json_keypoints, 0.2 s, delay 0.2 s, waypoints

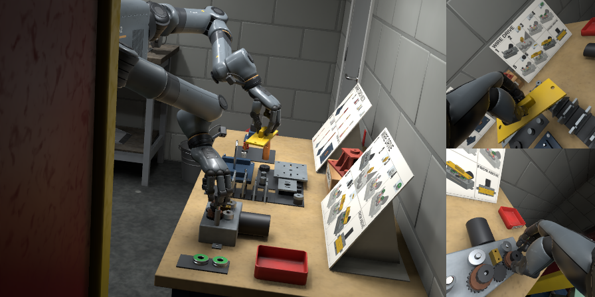R 499 -193 951, 9 -7 -99, 75 -66 11, 32, tips 17 22 123, 26 71 124, 6 70 124, -13 40 67. L 507 192 1044, 0 0 -100, -100 5 0, 7, tips 17 -34 123, 24 -58 125, 6 -57 124, -14 -43 56. Base. Camera 927 -1529 1534, -29 91 -30, 94 33 10
{"right": {"points": [487.9, -185.1, 1070.3, 479.4, -176.1, 948.2, 518.1, -210.1, 954.0], "thumb": [16.8, 22.0, 123.4], "index": [25.7, 71.0, 124.2], "middle": [5.6, 69.6, 124.1], "ring": [-13.1, 40.2, 66.7]}, "left": {"points": [506.3, 192.9, 1164.4, 493.3, 193.0, 1044.4, 520.3, 191.7, 1044.5], "thumb": [17.2, -34.0, 122.9], "index": [24.5, -57.9, 125.1], "middle": [5.6, -57.2, 124.4], "ring": [-13.6, -43.3, 55.8]}, "base": [0.0, 0.0, 0.000]}

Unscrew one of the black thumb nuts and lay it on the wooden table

{"right": {"points": [500.6, -179.7, 1066.3, 500.5, -166.7, 944.1, 497.0, -219.5, 950.1], "thumb": [16.6, 21.2, 123.4], "index": [25.5, 71.1, 124.2], "middle": [5.6, 71.1, 124.5], "ring": [-13.2, 40.2, 66.8]}, "left": {"points": [506.0, 191.8, 1164.9, 496.1, 192.2, 1044.9, 516.0, 191.4, 1044.9], "thumb": [22.9, -73.0, 102.0], "index": [22.5, -33.8, 113.7], "middle": [5.6, -36.8, 113.1], "ring": [-13.4, -43.4, 55.8]}, "base": [-0.1, 0.0, -0.001]}
